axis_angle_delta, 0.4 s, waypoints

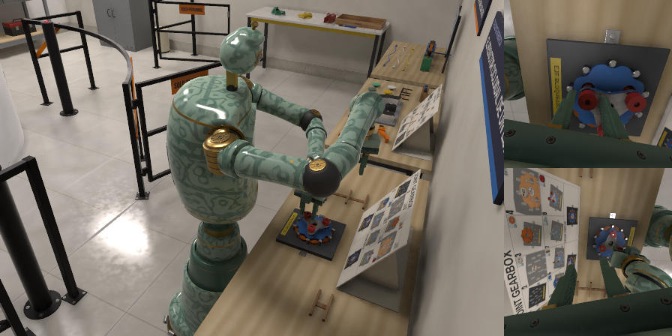R 445 -178 344, 1 0 -100, -100 9 -1, 36. L 344 -72 74, 0 -1 -100, 85 -52 0, 36. Base. Camera 166 -1167 968, -3 84 -54, 100 6 4

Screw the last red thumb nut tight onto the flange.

right position: 0.0 0.0 0.0
left position: 0.0 0.0 0.0; rotation: 0.00 0.00 1.00 10.5; gripper: 0.0
base: 0.0 0.0 0.0
